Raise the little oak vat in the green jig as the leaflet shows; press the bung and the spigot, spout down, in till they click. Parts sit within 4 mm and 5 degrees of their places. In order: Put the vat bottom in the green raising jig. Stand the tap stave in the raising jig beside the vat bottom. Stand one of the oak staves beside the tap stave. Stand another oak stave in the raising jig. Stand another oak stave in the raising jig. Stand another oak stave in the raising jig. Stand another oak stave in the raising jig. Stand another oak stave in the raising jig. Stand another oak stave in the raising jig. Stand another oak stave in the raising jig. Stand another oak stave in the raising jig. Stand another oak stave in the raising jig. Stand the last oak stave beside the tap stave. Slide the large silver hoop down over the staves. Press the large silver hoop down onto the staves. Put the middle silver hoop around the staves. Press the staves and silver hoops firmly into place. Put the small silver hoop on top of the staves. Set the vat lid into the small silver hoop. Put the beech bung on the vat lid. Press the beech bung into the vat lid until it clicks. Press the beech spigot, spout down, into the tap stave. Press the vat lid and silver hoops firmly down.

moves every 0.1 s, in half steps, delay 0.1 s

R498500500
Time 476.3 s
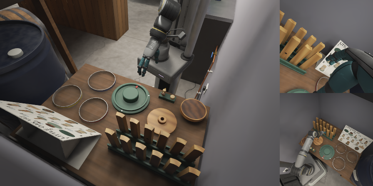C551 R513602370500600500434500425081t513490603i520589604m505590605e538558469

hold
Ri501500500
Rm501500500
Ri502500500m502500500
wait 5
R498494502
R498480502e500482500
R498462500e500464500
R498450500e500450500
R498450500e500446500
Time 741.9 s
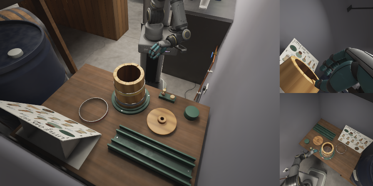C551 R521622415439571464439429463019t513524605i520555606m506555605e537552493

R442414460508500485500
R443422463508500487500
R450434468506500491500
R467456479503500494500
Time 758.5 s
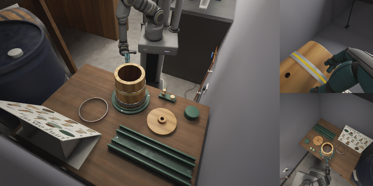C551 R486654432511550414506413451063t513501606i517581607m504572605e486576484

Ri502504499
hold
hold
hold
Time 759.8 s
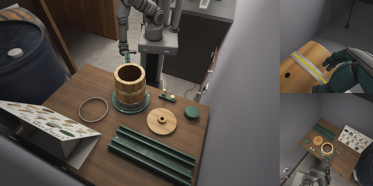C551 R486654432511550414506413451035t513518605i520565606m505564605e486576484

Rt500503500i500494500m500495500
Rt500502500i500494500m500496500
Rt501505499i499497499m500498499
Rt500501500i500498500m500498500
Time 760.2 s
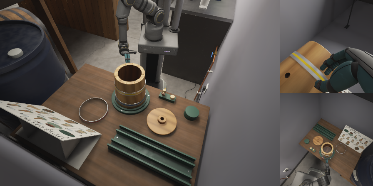C551 R486654432511550414506413451021t513523605i520556606m505556605e486576484

R502510488i500499500
R504522476
R504532464
R504534460
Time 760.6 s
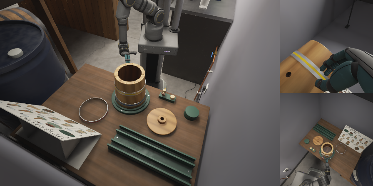C551 R486655430511550414506413451018t513524605i520555605m505555605e486577483

R504528464
R505520470
R504512476
R503506480
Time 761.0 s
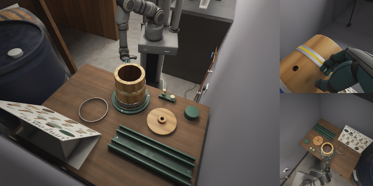C551 R487660424511550414506413451018t513524605i520555605m505555605e485582480

R500498488
R501492492
R501488494
R501488494
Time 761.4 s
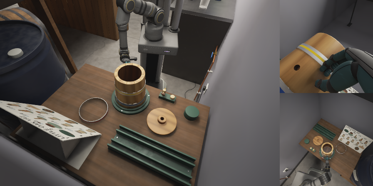C551 R487660422511550414506413451016t513524605i520553605m505552605e485582479

R501486494i500502500m500504501
R501486496
R501488496i500504501m500506502
Ri501505501
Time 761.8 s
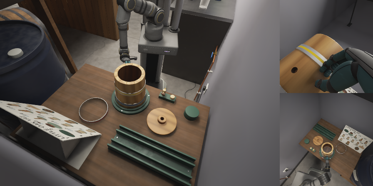C551 R487659422511550414506413450015t513524605i520551604m505551604e486581479

Ri501506502m501507503
Rm501508503
Ri501507502
Ri501507501m501509502
Ri501507501
R501492496i501507501
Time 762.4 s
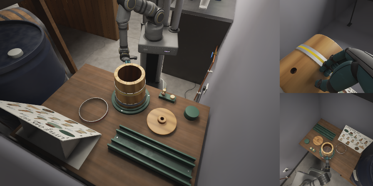C551 R487658422511550414506414450017t513524605i520553605m505553605e486580479

R500492500i501507501m500508503
R499494506m500508503
R500496514
R499496518m500507502
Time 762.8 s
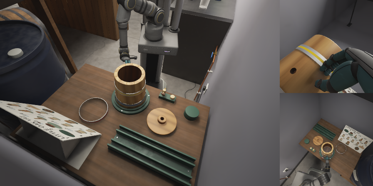C551 R487658422511550414506414450019t513524605i520555605m505555606e486580480

R498494524
R495486532i499500500m500499499
R493476541i499496499m500494498
R493470545i499495499
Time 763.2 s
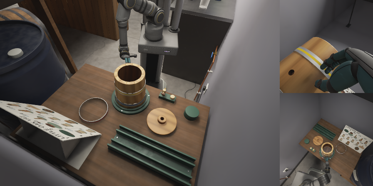C551 R487656427511550414506413451024t513524605i520559606m506560607e486579481

R494472540m500496499
R496480526
hold
R500498502
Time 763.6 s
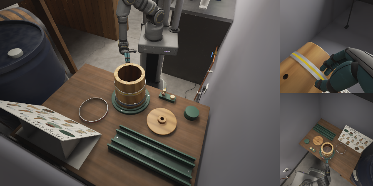C551 R486652433511550414506413450019t513524605i520555605m505555605e487574485

hold
hold
R479502491511494483500
R454504483524490465500
R425506472539484445500
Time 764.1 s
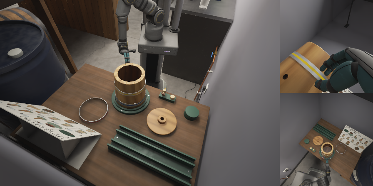C551 R485652432515552416503415448019t513524605i520555605m505555605e487574485

R408508465548482431500
R403512458553480423500
R404520452555480422500
R416536442555480422500
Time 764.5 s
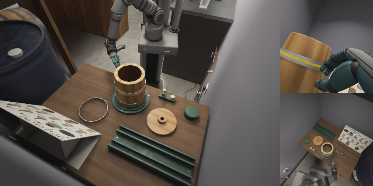C551 R471654427546560434481434427019t513524605i520555605m505555605e487574485

R428552430555480424500
R444566418552480425500
R455572412550482429500
R468570420544484438500
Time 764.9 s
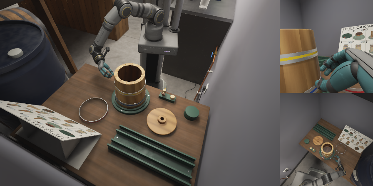C551 R460662417578549460471472409019t513524605i520555605m505555605e480589480

R477562431539488447500
R489542456526492466500
hold
hold
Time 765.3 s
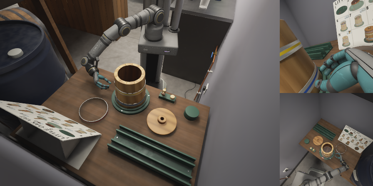C551 R456671407591532475474499404019t513524605i520555605m505555605e477616476

hold
hold
hold
Rt504502500i501503501
Rt524512497i502519501m500510503
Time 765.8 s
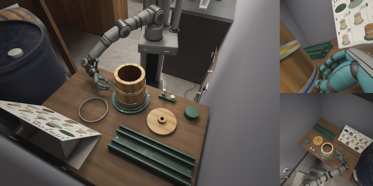C551 R457672406592531475473500404019t513524605i520555605m505555605e477618476

Rt539528487i503542494m500536503
Rt538542473i502552483m499559491
Rt518548464i501545476m498556483
Rt497541467i500525482
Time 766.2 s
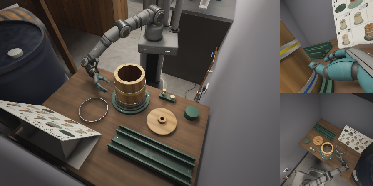C551 R457672406592531475473500404032t550547595i523593601m506589609e477618476

Rt490524481i499511490m499514489
Rt493508494i498500500m499503497
Rt497495505i494482515m499482510
Rt494482511i492453524m499444512
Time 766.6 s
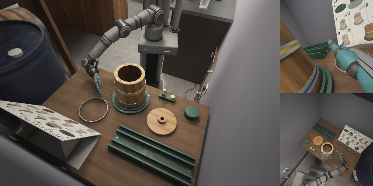C551 R457672406592531475473500404023t550585563i522618584m504623592e477618476

Rt486471510i494433518m501420485
Rt475463501i498440506m502435463
Rt476469495i500464498m502468462
Rt483478494i500488498
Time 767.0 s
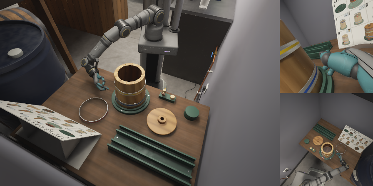C551 R457672406592531475473500404000t536560574i514555608m504544585e477618476

Rt492490497m501498493
Rt496497497i500498499m500500496
R506508499t498498499i500497499
R519522495t498498499i500497499
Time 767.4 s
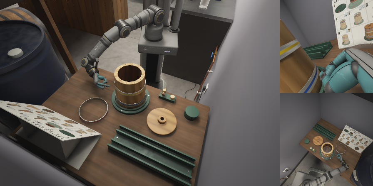C551 R457672406592531475473500404000t520539568i514543605m505536564e477618476

R532538493
R538548490i500499500
R536546492
R530532493
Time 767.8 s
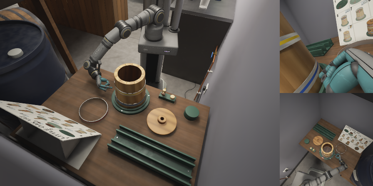C551 R461678405592531475473500404000t518537568i514541605m505537563e479620475

R523518494
R519508495
R515502496
R511496498
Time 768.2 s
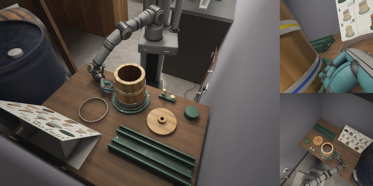C551 R465681404592531475473500404000t518537568i514541605m505537563e480620474

R507492497
R507488497
R507486497
R507486497
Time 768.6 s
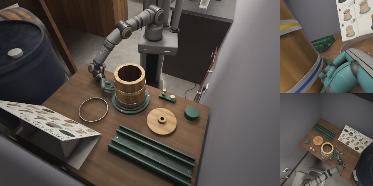C551 R466680404592531474473500404000t518537568i514540605m505537563e480618473

R507484497
R509484497498500500500
R509484497
hold
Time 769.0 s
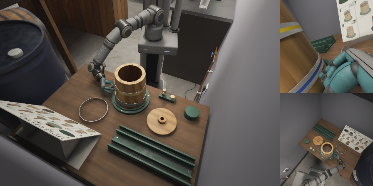C551 R466679404591531474473500404000t518537568i514540605m505537563e480616473

hold
hold
hold
R505490497
R507488497
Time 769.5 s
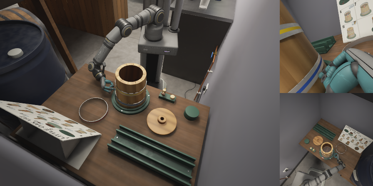C551 R466678404591531474473500404000t518537568i514540605m505537563e480615473

R504490499
R502496498
R500500498
R498502500
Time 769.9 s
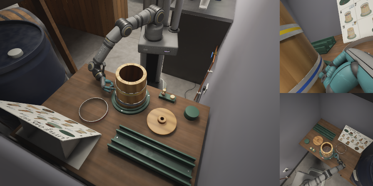C551 R466678404591531474473500404000t518537568i514540605m505537563e480615473

R494502501
R488500502
R481498505
R476492508
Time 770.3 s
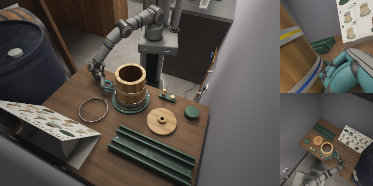C551 R465678404592531474473500404000t518537568i514540605m505537563e480617473

R466470509
R460448512
R458434511
R462436510
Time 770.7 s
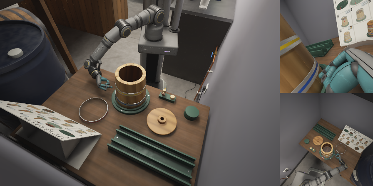C551 R459673406592531474473500404000t518537568i514540605m505537563e478617475

R472456508
R485476504
hold
hold
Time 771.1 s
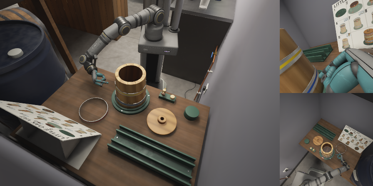C551 R455666407592531474473500404000t518537568i514540605m505537563e477614476

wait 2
Rt500500507i499507502m500500503
Rt498493525i500521504m499501517
Rt496473536i502536503m499518535
Rt496457528i504539498m500546537
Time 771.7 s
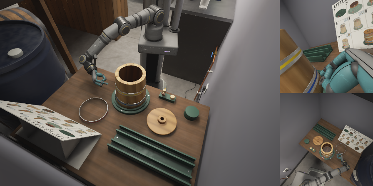C551 R455666407592531474473500404006t516531591i514559608m504538581e477614476

Rt497461513i505528496m501545525
Ri504517496m501532508
Rt500488498m501517500
Rt500494499
